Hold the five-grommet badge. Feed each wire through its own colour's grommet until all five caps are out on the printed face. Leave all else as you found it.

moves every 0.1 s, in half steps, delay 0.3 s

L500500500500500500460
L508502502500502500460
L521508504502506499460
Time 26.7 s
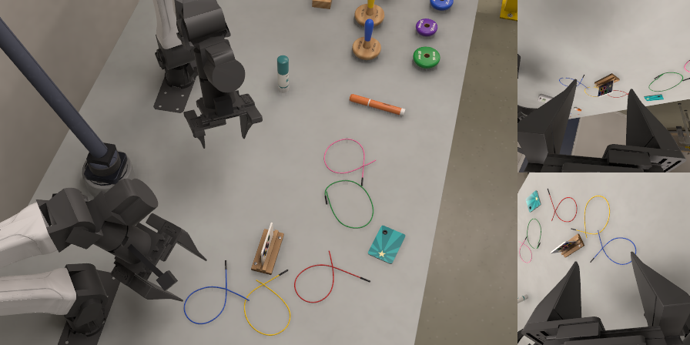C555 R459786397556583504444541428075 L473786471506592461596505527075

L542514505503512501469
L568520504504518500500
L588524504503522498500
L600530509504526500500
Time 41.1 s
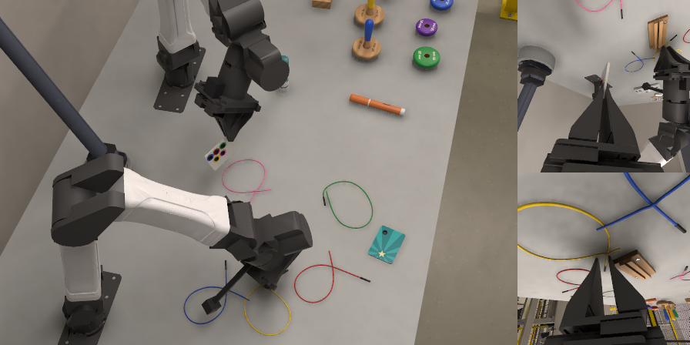C555 R492817412531589533434496575014 L476776464458581460561493421002

hold
R497510502501498502497
hold
R496510500499500503497
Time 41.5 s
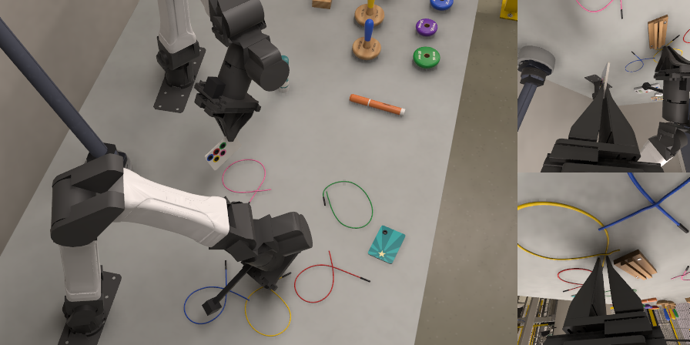C555 R492817412532589533433496575009 L476776464458581460561493421002

hold
R496510500
hold
hold
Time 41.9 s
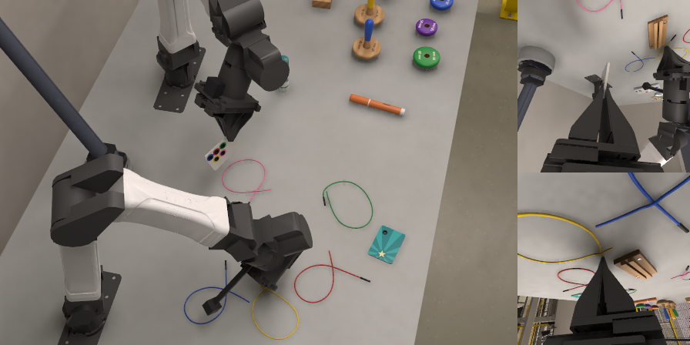C555 R492817412532589533433496575000 L476776464458581460561493421002

hold
hold
hold
hold
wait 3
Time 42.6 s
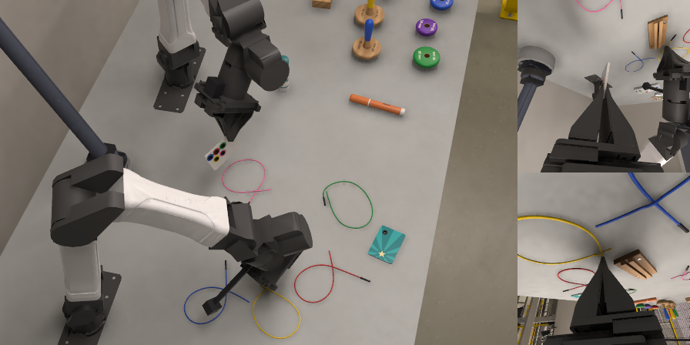C555 R492817412532589533433496575000 L476776464458581460561493421002

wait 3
R496508500
R497496499
R501480497500500500500
R502450499
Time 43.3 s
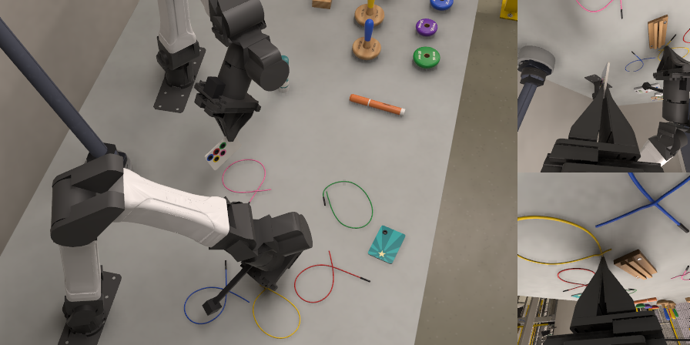C555 R492817412532589533433496575000 L476776464458581460561493421002

R504422502499496498500
R499410510498482492500
R492412518495464484500
R487428529494448478500
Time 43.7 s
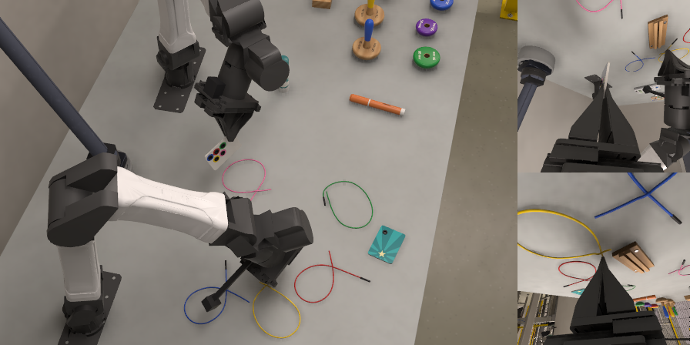C555 R492813412532589533433496575000 L476776464458581460561493421002

R484444535492438475500
R485454537493434472500
R485454537492430470500
R486456539492430467500
